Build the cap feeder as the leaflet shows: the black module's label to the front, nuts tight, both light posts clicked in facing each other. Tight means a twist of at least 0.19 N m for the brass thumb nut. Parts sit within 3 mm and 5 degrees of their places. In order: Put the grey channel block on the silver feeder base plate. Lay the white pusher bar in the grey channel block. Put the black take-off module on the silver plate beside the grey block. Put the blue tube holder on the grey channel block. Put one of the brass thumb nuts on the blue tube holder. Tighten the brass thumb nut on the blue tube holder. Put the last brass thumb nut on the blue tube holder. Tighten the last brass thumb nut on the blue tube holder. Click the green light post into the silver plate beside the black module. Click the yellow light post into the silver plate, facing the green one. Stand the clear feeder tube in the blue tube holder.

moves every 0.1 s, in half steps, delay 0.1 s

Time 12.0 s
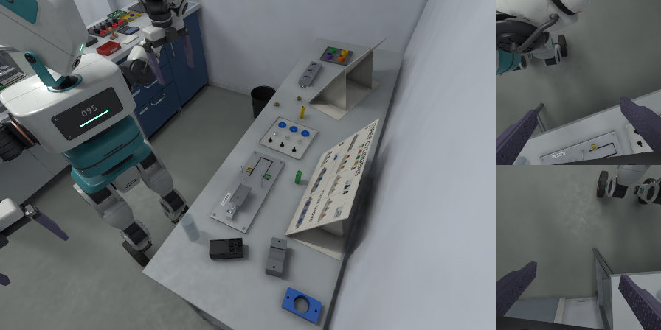C551 R367655307500600500565500576128e299620309 L431630465500600500565500576128e426593533

hold
B500500504
B500500514
B500500527
R502500502 L500500502 B500500540
B500500552
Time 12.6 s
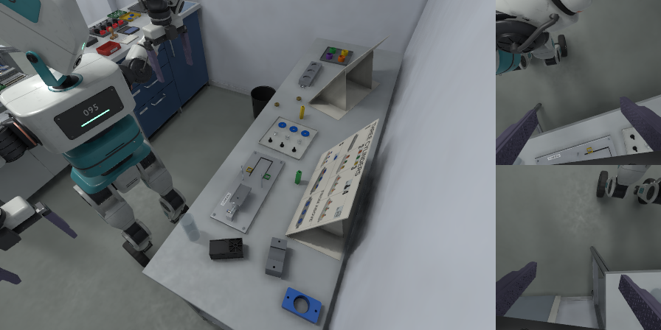C551 R374655308500600500560500580128e304620307 L429630470500600500560500580128e422593536

R502500500 B500500561
R502500500 L500500502 B500500568
B500500572
B500500573
B500500572
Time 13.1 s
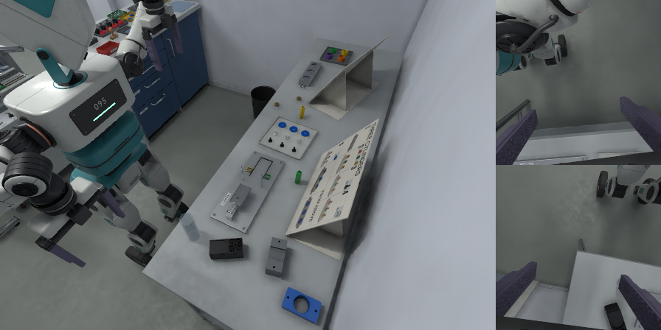C551 R406655321500600500538500592128e337620302 L419630491500600500539500592128e396594553

B500500568
B500500562
B500500553
B500500542
B500500530
